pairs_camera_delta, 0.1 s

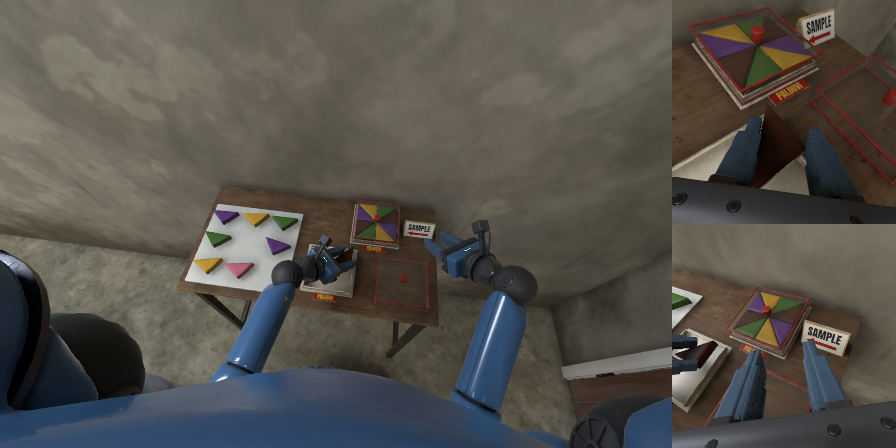R 257 44 752, -35 -32 88, 91 -36 23, 38. L 31 99 871, 66 -11 74, 60 68 -43, 43. Base. Camera 855, 0 -53 -85

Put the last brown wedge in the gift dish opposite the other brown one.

R: position x=+0 y=+1 z=-1 rotation rx=+0.1 ry=+0.0 rz=+0.0 | L: position x=+0 y=+6 z=+10 rotation rx=+0.1 ry=+0.0 rz=+0.0 grip=-3 | base forward=+0 left=+0 turn_left=+0.0
